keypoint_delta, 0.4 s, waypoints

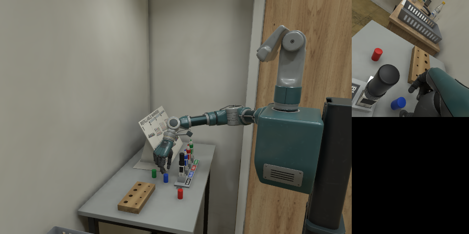R -46 549 1069, 1 100 -1, -48 0 -88, 23, tips 15 20 124, 15 73 125, 6 43 74, -10 40 66, -21 39 60. Base. Camera 617, 0 26 97, 100 -1 0

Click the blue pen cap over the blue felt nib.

R500530498502501505498501497t500500500i500500500m500500500r500500500l500500500 B500500500
